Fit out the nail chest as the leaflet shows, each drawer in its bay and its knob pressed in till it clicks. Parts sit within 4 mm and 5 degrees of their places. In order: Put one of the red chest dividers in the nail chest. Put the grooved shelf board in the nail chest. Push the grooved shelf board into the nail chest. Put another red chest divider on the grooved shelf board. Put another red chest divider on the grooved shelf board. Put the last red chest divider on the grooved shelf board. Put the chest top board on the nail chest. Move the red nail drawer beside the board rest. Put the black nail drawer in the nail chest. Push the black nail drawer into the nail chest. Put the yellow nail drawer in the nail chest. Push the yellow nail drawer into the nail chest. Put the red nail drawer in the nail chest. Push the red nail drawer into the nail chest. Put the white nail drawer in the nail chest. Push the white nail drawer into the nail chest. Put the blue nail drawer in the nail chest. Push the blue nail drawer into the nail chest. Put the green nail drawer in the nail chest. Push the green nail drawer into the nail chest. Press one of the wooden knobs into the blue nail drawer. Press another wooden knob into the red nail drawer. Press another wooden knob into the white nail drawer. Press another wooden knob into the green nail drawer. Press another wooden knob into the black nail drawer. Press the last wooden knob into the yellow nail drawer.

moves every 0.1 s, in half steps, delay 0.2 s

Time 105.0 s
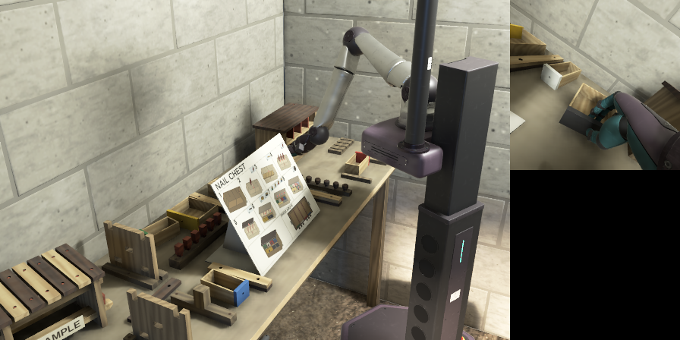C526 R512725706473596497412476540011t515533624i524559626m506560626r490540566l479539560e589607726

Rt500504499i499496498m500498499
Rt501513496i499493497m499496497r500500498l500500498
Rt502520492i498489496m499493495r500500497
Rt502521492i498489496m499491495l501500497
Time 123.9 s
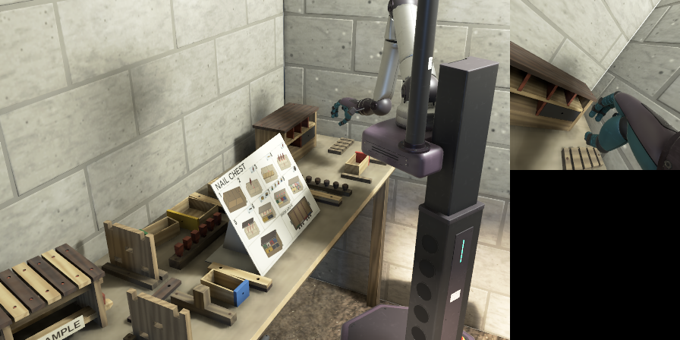C526 R580692763468583545457444571027t515526625i524568625m506569625r490540566l479539559e625577720

R501498496
hold
B500501500
B498506500
B495516500
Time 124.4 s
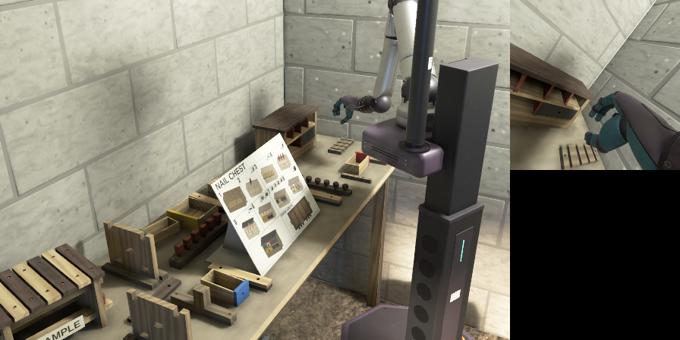C526 R581690762471584545459446574027t515526625i524568625m506569625r490540566l479539559e625575718

B492529500
B489540500
B486549500
R499498497 B484556500
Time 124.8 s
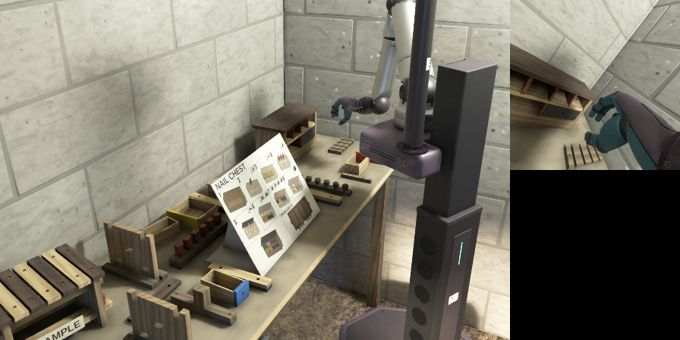C526 R578690758471584545460446574027t515526625i524568625m506569625r490540566l479539559e621575713

B483561500
B482564500
B481564500
B482562500
